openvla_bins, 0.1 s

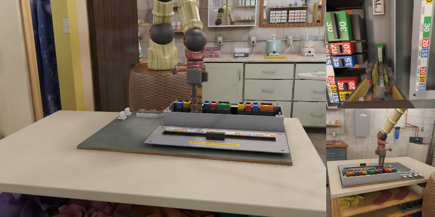R 126 19 1316, 3 97 26, -26 26 -93, 13. Camera 410, -3 -97 -25

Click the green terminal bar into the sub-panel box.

128 128 128 128 128 128 48
